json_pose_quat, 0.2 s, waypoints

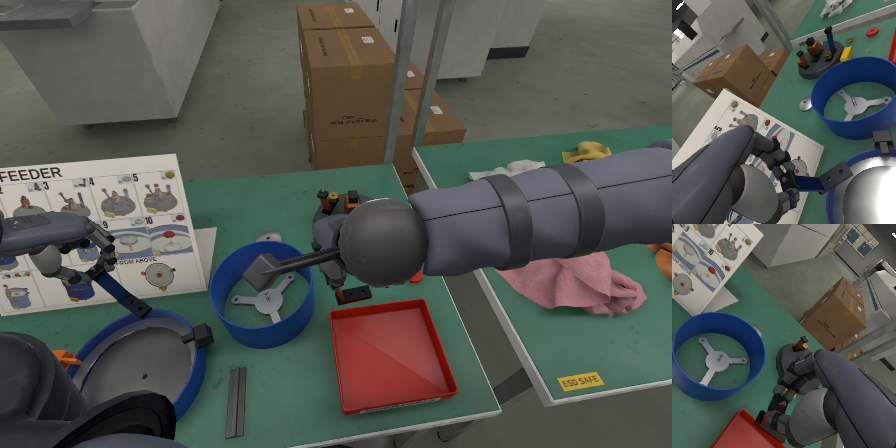R 363 121 1044, 1 0 -100, 79 61 0, 16, tips 16 31 124, 24 62 125, 7 61 125, -10 43 56, -22 42 51. L 253 482 1024, 0 0 -100, -98 17 0, 16, tips 15 -30 124, 24 -61 125, 5 -61 125, -10 -43 56, -22 -42 51. Base. Head 20 48. Camera 125 27 1439, 63 23 -74, 34 -94 0
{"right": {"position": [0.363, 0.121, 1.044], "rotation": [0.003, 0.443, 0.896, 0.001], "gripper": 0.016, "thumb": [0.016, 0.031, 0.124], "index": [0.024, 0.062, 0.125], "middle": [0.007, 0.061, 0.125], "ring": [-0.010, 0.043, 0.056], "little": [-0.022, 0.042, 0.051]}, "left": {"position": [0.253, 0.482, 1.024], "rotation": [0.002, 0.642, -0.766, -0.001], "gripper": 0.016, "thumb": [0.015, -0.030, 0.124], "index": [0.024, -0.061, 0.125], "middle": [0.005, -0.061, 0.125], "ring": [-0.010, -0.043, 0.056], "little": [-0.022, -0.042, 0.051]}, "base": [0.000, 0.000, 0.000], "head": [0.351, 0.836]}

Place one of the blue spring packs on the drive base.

{"right": {"position": [0.363, 0.121, 1.045], "rotation": [0.004, 0.443, 0.896, 0.000], "gripper": 0.001, "thumb": [0.018, 0.057, 0.113], "index": [0.022, 0.048, 0.120], "middle": [0.006, 0.049, 0.120], "ring": [-0.011, 0.043, 0.056], "little": [-0.021, 0.041, 0.052]}, "left": {"position": [0.252, 0.482, 1.025], "gripper": 0.001, "thumb": [0.018, -0.055, 0.114], "index": [0.022, -0.048, 0.120], "middle": [0.005, -0.048, 0.119], "ring": [-0.010, -0.043, 0.055], "little": [-0.021, -0.041, 0.051]}, "base": [0.000, 0.000, -0.090]}
